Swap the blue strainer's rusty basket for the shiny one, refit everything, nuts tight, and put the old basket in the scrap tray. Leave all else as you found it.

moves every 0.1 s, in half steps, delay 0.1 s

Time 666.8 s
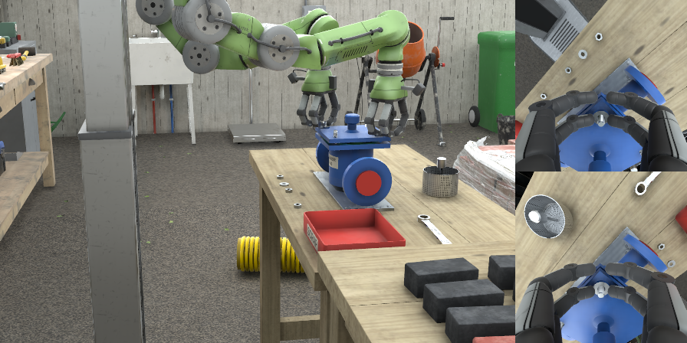C515 R577590656500600501437500423012t518486631i518514630m482517632r482483632e506533625 L538590686501600500561500579011t518514631i518487630m482484631r482517632e464544703

R498500497m500494498r500508497 L497498500r500494499
R498486497 L497488500m500506498r500494498
R496470498m500493497 L499474498
R487454499500504500500r500509496 L499458498r500493497
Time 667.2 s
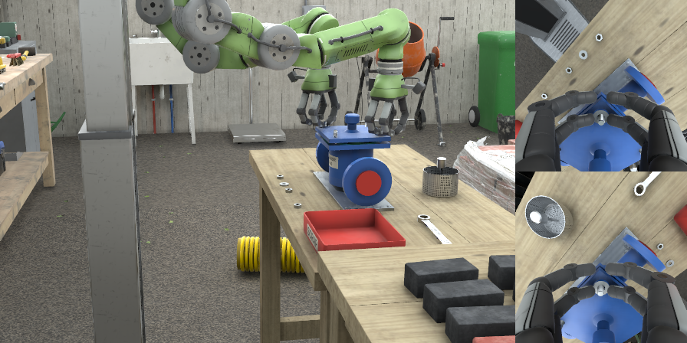C515 R577587656500600500437500423012t518486631i518514630m482516632r482484632e506532625 L538587686500600500561500579011t518514631i518487630m482484632r482516632e464543702

R471450496500510500500m500493497 L495456506500506500500m500507497
R435468491500522500500r500510495 L485468537500524500500r500493496
R404488489500534500500m500492496r500510494 L476482568500540500500m500508496r500492496
R390498489498542501500r500510494 L471492584500550500500r500492495
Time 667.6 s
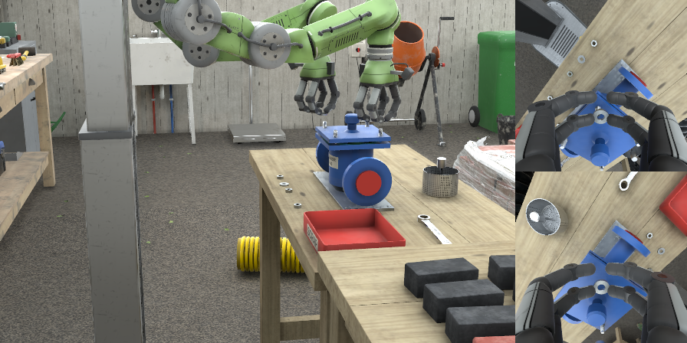C515 R565580654501600501426501433012t518486631i518514630m482517632r482484632e496533621 L536581693500600499573500569011t518514631i518487630m482484632r482516632e462539704

R388500490500544503500m500491495 L471498588502556499500m500509495
R390502489500542503500r500510493 L472508590503556500500r500491495
R392506488500542503500m500490494 L475520586503554500500r500491495
R393516487500542503500m500489494r500511493 L477540575503548500500m500510494r500490494
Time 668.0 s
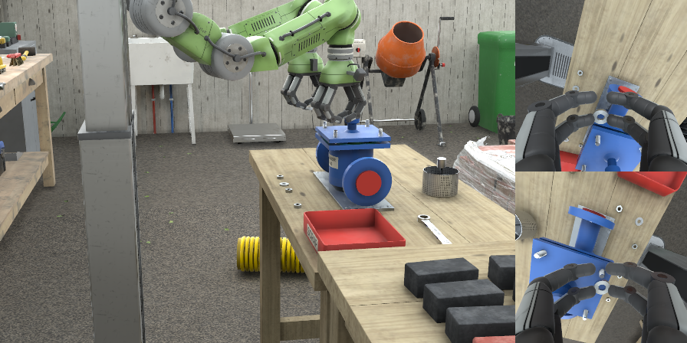C515 R542580652501600500409501459012t518486631i518514630m482517632r482485631e477538613 L530582712500600499594500535011t518514631i518487630m482484632r482516632e455537705

R399534488500540503500m500488493 L479558561502540499500
R412558489500534503500 L485576542502528499500m500511494
R430578490500526503500m500487492 L492586523502516499500r500489494
R455594495500516503500r500511494 L497592509m500512493
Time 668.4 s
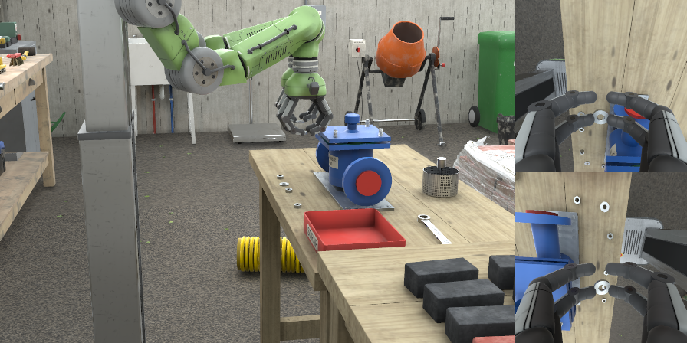C515 R523592650500600500401500483012t518486631i518514630m482517632r482485631e463545604 L527597721500600499599500514011t518514631i518487630m482484632r482516632e452541705

R477604499500508500500m500486491 L500594503r500489493
R492608499r500512494 L502594499r500488493
R497606500m500485491 L500592497m500513492
R500598500m500485491 L499578498r500487493
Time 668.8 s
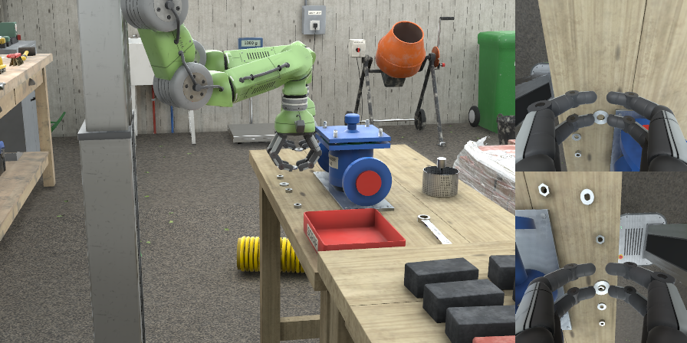C515 R521614649500600499401500487012t518486631i518514630m482517631r482484631e460551602 L527617722500600500599500513011t518514631i518487630m482484632r482516631e452547705

R497584500m500485491r500513493 L499564498r500487492
R499560498m500484491r500514493 L499546498m500514492
R499538498t500496500i500504500m500488491r500510493 L497530500t500504500i500496500m500510492r500490492
R500518500t500490500i500510500m500494492r500504493 L497514500t500509500i500490500m500504492r500496493
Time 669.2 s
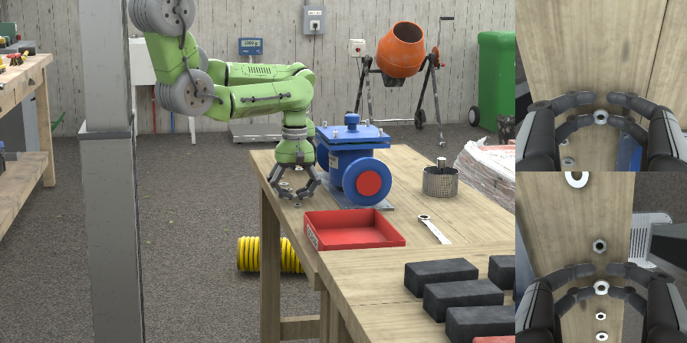C515 R521628649500600500401500487013t518485631i518514630m482516631r482483632e461553602 L527628722500600500599500513013t518515631i518486631m482484631r482517631e453549705

R497506500t500490500i500511500m500498493r500501493 Lt500510500i500489500m500501493r500499494
Rm500500495r500501494 Lm500500494r500501495
Rm500501498r500500497 Lm500499498r500502498
Rm500502500r500499499 Lm500497500r500503500
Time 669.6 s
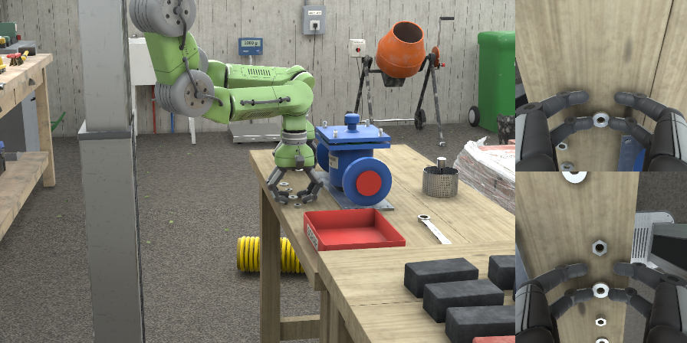C515 R520629649500600500401500486033t518475631i518525630m482517625r482482626e461554602 L527629722500600500599500513033t518524631i518476631m482483625r482518625e453550705

Rm500504502r500497501 Lm500495503r500504503
Rm500506504r500495503 Lm500494505r500506504
Rm500506505r500494504 Lm500495505r500505504
Rm500505503
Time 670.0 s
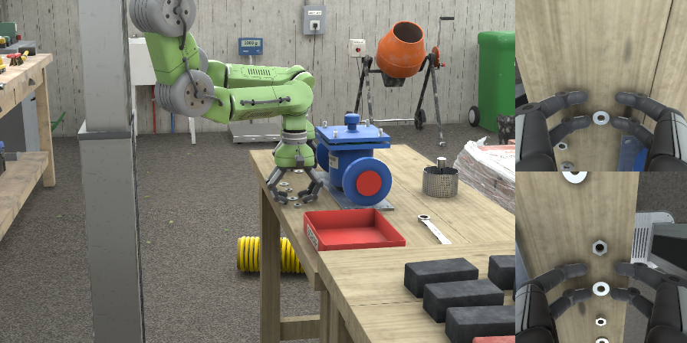C515 R520629649500600500401500486034t518475631i518525630m482522629r482477629e461554602 L527629722500600500599500513034t518525631i518475631m482477629r482524629e453550705

Rm500503502 Lm500498501
Rr500499501
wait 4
R499498498
hold
hold
R497496500 L500494500
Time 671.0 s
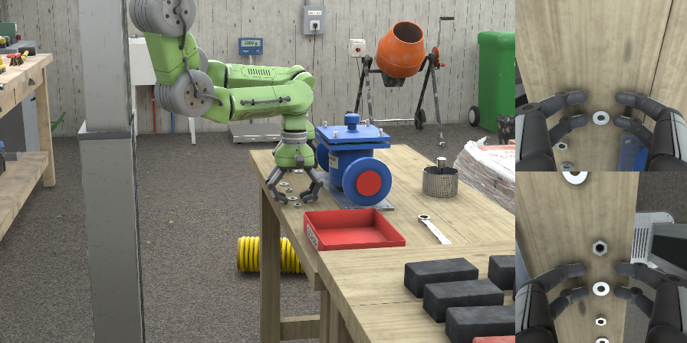C515 R521629649500600500401500486034t518475631i518525630m482525631r482475630e461554602 L527629722500600500599500513034t518525631i518475631m482475631r482525630e453550705

R497482500 L499476498
R500464500 L499454498
R500444500 L497428500
R499426498 L498406501
